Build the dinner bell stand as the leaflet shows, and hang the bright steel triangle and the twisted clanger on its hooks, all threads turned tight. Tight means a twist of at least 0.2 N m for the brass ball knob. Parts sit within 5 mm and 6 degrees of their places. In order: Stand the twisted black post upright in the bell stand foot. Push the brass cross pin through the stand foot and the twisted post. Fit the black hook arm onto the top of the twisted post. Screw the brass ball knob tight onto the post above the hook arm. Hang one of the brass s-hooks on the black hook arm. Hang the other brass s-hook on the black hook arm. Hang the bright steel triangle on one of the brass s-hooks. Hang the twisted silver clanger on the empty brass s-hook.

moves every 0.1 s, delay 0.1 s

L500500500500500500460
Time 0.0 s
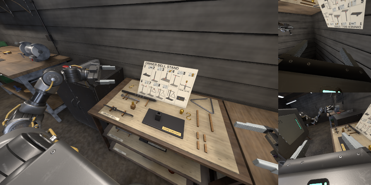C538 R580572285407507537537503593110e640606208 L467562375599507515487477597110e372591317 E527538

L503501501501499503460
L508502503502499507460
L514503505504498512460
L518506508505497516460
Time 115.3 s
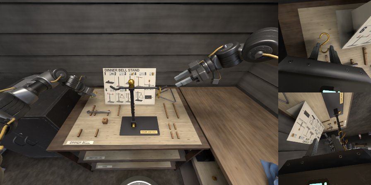C541 R548571355430570516484506401046e636528292 L409630394522588542591497459031e372570308 E500541

R463516535505483489500 L546475476514513489500
R461516531505483490500 L549478482515512489500
R459516528505483490500 L550479486516512490500
R458516524505483491500e430487528 L551480489516512490500
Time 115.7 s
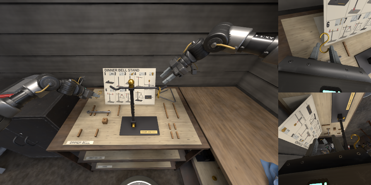C542 R533577369439579504509512401046e612522311 L425620383540575553583495444031e362574297 E500541

R457515522505482491500 L552480492516511490500
R456513519506482492500 L554481494517511491500
R454512516507483492500 L554482496517510491500
R455509512508483493500 L554482497518509491500e512522504
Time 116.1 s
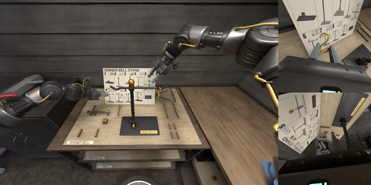C541 R517583378449586495534516407046e584518321 L445613380557557559573499432031e362581295 E500541

R456506509508484494500 L554482499518509491500
R465502506507487496500 L554483500518508492500
R473501503506490497500 L555483501518507492500
R486500502 L554484502518506492500
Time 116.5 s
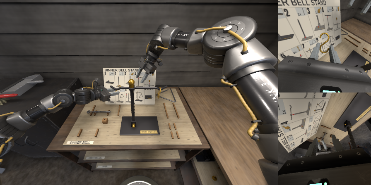C541 R500585382457590493555520419046e559518323 L466606379570535562564508424031e369590297 E500541

R494500500502498500500 L552485502518506492500
L543488502515505493500
L532490502511503495500e522517507
L517494501506501497500e512508504
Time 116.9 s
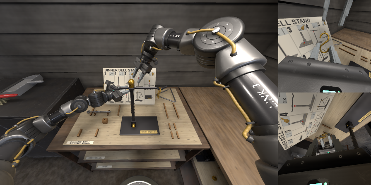C542 R496585382459591495559522422046e554519323 L486600379578513562559519422031e380602301 E500541

Le505503502
L501500499
hold
hold
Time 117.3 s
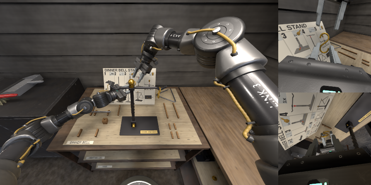C541 R496585382459591495559522422046e555519323 L490599380578507562559521422031e384604302 E500541

R499506500499500499500
R496511499
R493515498
R493513499
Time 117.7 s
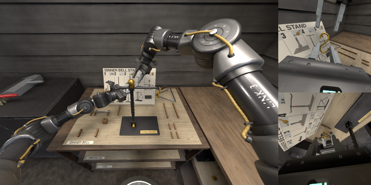C541 R496587382459591494559521422046e553520324 L491599380578507562559521422031e384604302 E500541

R495513499
R496511499
R497507499
hold
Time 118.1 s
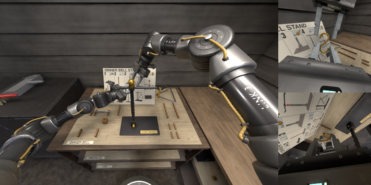C541 R493593382459591494559521422046e552523325 L491599380578507562559521422031e384604302 E500541

hold
hold
R500500500499500500460
R500500500499500500460
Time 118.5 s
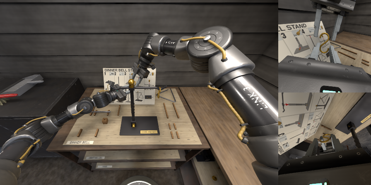C541 R493593382459591494559521422046e552523325 L491599380578507562559521422031e384604302 E500541

R500500500500500500460
R500500499500500500462
hold
hold
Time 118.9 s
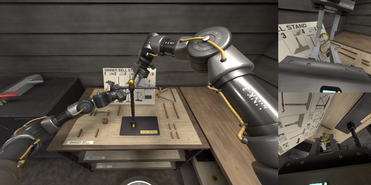C541 R493593382459591493559520422031e552523325 L491599380578507562559521422031e384604302 E500541

hold
R500500500
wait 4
L500500500501500500511
hold
hold
hold
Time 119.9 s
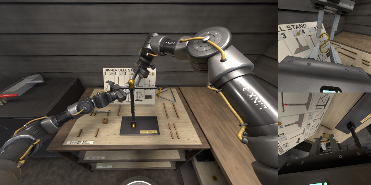C541 R493593382459591493559521422031e552523325 L490599380578507562559522423041e384604302 E500541

hold
hold
R503500502 L493499493
R506500505 L486498488
R508500506 L482498486
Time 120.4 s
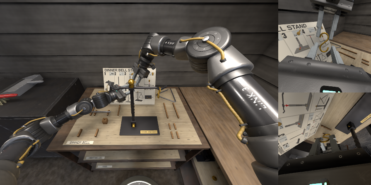C542 R493593382459591493559520422031e551524325 L489598378578507562559522423042e383604301 E500541

R507500505 L485498488
L491499492
hold
hold
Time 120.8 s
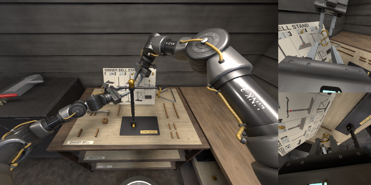C541 R496593384459591493559520422031e552524325 L484598374578507562559522423042e377603297 E500541

hold
R500500500
B499500505
B495500518
R499500499 L499499499 B491500536
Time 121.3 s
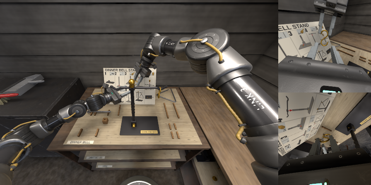C542 R496594384459591493559520422031e552524325 L484598374578507562559522422042e377603297 E500541

L497499498 B487499551
R496498497 L496498498500500499500 B485499560
B485499558
B488499548
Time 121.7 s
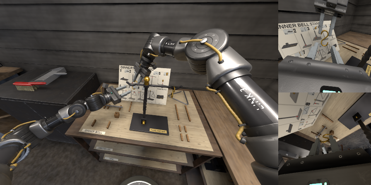C541 R495593384460591493559520422031e554525325 L483598374578506562559521422042e379603300 E500541

B491500535
R503501502 L503501501 B496500516
R503501502 L503501501
hold
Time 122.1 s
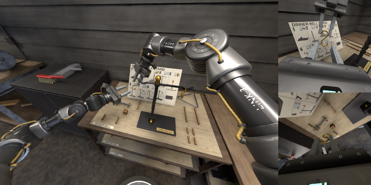C541 R496593384460591493559520422031e552525325 L484598374578506562559521422042e377603297 E500541

R502500500
hold
hold
hold
